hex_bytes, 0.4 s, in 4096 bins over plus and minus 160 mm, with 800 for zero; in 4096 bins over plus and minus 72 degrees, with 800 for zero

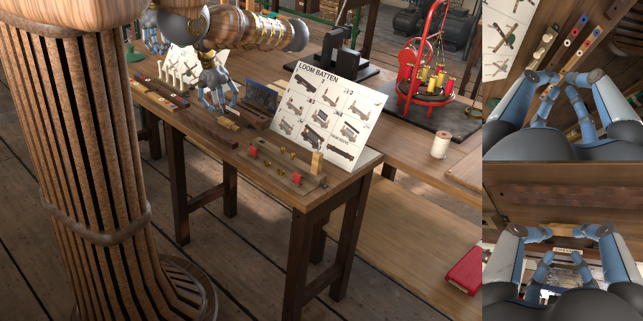R -71 867 1641, 24 97 1, 4 -2 100, 60, tips 0 -40 179, 40 0 179, 0 40 179, -39 0 179. L -353 729 1906, 0 100 0, 55 0 -83, 23, tips 0 22 179, 21 0 178, 0 -21 178, -21 0 178. Base. Camera 1821, 1 57 82, 100 -1 0

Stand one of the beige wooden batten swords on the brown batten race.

8738148598D58887DAB17800800800800800800800800800800800800800800800800800800E11800800800800800800800800800800800800800800800
